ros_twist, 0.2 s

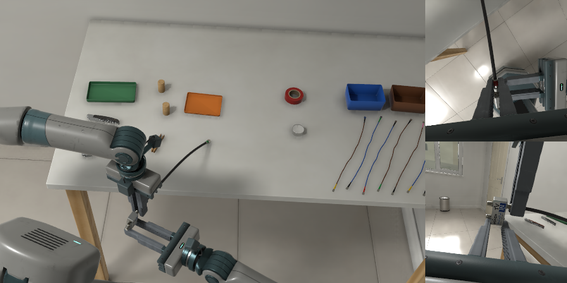R 441 -79 100, 50 86 -9, 87 -50 -1, 24. L 467 -98 146, -3 -4 -100, -49 -87 5, 11. Camera -272 -227 1383, 61 -4 -79, -2 -100 4

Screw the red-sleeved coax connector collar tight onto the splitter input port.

right_twist: {linear: {x: 0.000, y: 0.001, z: 0.000}, angular: {x: 0.00, y: 0.00, z: 0.00}}
right_gripper: {position: 0.000}
left_twist: {linear: {x: -0.005, y: -0.001, z: 0.002}, angular: {x: -1.59, y: 0.91, z: 0.00}}
left_gripper: {position: 0.007}
